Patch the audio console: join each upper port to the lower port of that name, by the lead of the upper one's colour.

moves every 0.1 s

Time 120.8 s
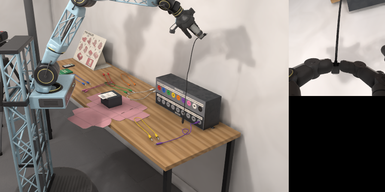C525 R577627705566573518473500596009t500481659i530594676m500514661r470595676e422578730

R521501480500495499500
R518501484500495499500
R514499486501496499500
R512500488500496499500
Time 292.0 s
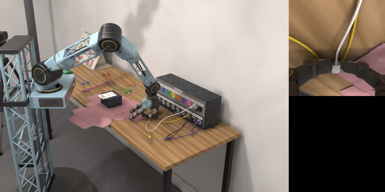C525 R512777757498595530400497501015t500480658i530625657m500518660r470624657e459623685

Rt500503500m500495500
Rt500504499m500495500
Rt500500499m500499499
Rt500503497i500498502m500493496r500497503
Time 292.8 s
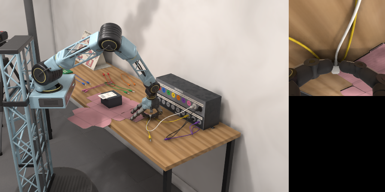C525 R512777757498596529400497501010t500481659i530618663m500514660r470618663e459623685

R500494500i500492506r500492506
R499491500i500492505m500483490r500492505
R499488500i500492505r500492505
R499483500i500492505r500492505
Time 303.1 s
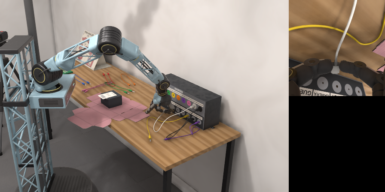C525 R534768756508593537406495534010t500481659i530604673m500514661r470594676e459625681

R505498494500507500500t500510494m500484491r500501499
R507498493500509500500t500511494r500501500
R508496490500513500500
R510495488499515499500t500513493i500505497m500481488r500499501
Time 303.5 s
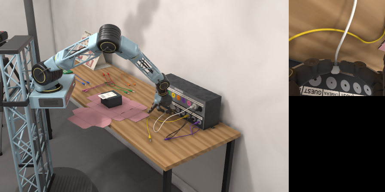C525 R536767754512593536410494544010t500481659i530603673m500514661r470596676e458623682

R511495486499516499500t500515491m500478485
R512495487499517500500t500516490m500475483r500499500
R512495486500517500500t500518489m500472481e498486519
R512495487500516500500t500519488m500471480e498486519
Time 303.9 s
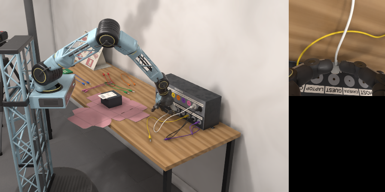C525 R542765748521593531425495566010t500481659i530608671m500514661r470594676e456617688

R510496489499514500500t500520487m500470479r500501499e499489517
R509496491499512500500m500470478e499491515
R505498493499508500500t500521486
R504498496499505499500
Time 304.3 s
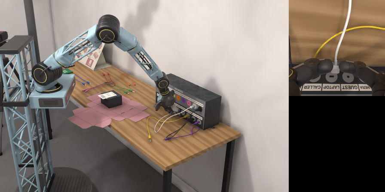C525 R545763744526593526437495578010t500481659i530608670m500514661r470595676e456613694

Rt500520487m500471479r500499501
R501499500500501500500t500517489i500498501m500475483r500496502
Rt500513492i500496502m500480488r500493503
Rt500511493i500498501m500484490r500495502
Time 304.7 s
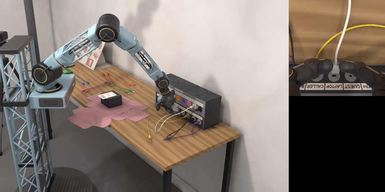C525 R546763743527593525439496579010t500481659i530605672m500514661r470592677e456613695

Ri500498501r500499500
R501501501i500497501r500503499
R504502503
R508504506
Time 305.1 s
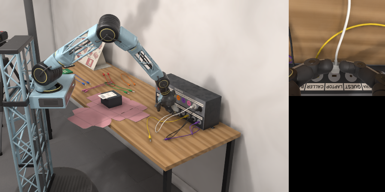C525 R547764744527593525439496579010t500481659i530601674m500514661r470593677e457613695

R512505509i500496502r500502499
R515506510i500495502
R516506510499500499500
R513506508
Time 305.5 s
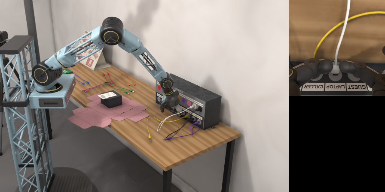C525 R553766748527593525439496579010t500481659i530596676m500514661r470594676e460617699

R509503507i500498501
R505502503
hold
hold
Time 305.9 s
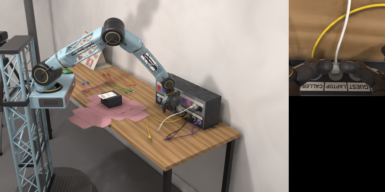C525 R555767749527593525439497579010t500481659i530595676m500514661r470594676e462619701

hold
R500500501
R502501502
R503502503
R504503504
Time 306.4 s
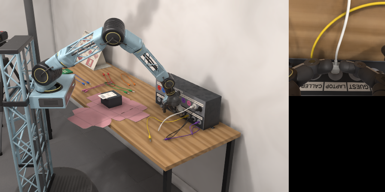C525 R556768750527593525439497579010t500481659i530595676m500514661r470594676e463620701

R504503504
R504502504
R504501503
R504501503
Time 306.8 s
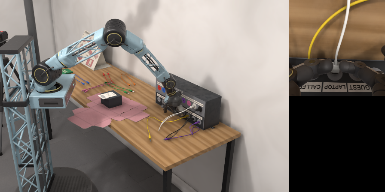C525 R557769751527593525439497579010t500481659i530595676m500514661r470594676e464621703

R504501503
R505500503t500513492m500481488
Rt500515491m500478486
Rt500516490m500475484
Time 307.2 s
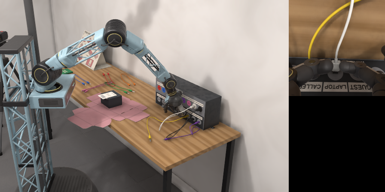C525 R558769752527593525439497579010t500481659i530595676m500514661r470594676e464622703

Rt500518488m500472481
Rt500520487m500470479
Rt500521486m500469478
R500500501
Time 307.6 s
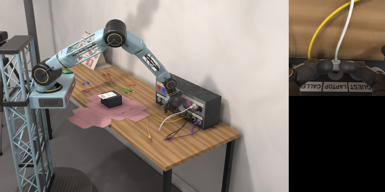C525 R558769752527593525439497579010t500481659i530595676m500514661r470594676e464622703

R499499500
R497497498
R496495497
R496495497t500520486i500499500m500471480
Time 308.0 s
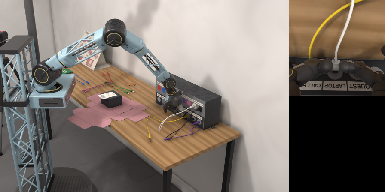C525 R557768751527593525439497579009t500481660i530595676m500514661r470594676e464621702

R497496498t500517488i500496501m500476484r500497502
Rt500514491i500494502m500481489r500494503
Rt500511492i500496502m500485491r500496502
R500499500i500501500r500499500
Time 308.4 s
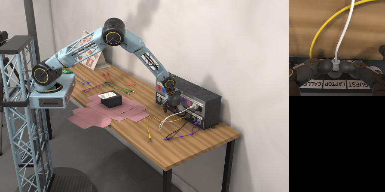C525 R556767751527593525439497579009t500481659i530590678m500514661r470590678e463620702

Rr500503499
hold
Rt500511493i500503499m500484491r500503499
R500501500
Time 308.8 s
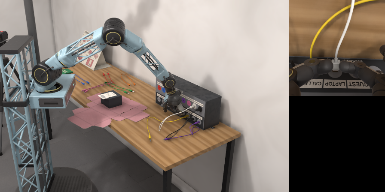C525 R556767751527593525439497579010t500481659i530593677m500514661r470593677e463619702

R501502501500500498500
R502502501500500496500
R502502502500499496500
R502502502500499496500
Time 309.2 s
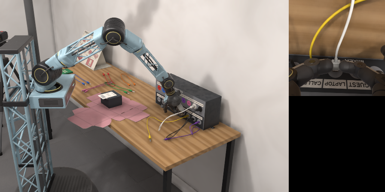C525 R557767751531592525438500579010t500481659i530594677m500514661r470594677e463619703

R503502502
R503500503
R503499503
Rt500512492m500483490r500501499
R502499503t500514491m500480488
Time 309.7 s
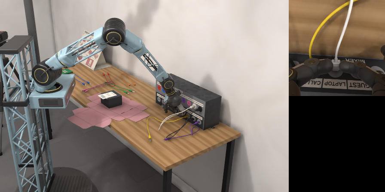C525 R558768752532591525438500579010t500481659i530594677m500514661r470594677e463620703

Rt500516490m500477486
R502500503500501500500t500518488m500474483
R503500503t500519487m500471480
Rt500521486m500469478
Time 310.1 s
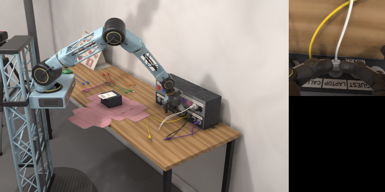C525 R558768752532591525438501579010t500481659i530594677m500514661r470594676e463620704

Rt500521485
R503499504
hold
hold
R502500504500500500500
